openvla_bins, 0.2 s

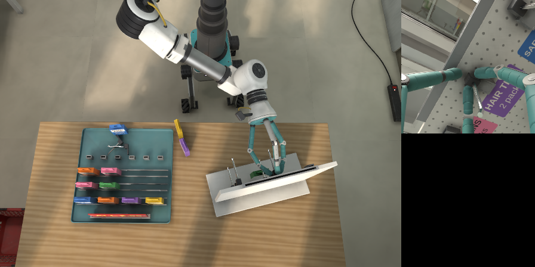R 214 106 855, 22 97 -14, -3 15 99, 20, tips 0 -16 199, 15 8 199, -14 8 200. Base. Camera 1139, 0 -30 -95

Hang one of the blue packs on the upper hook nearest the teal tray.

126 119 124 128 128 128 53 128 120 128 135 132 128 121 132 128 128 128 128
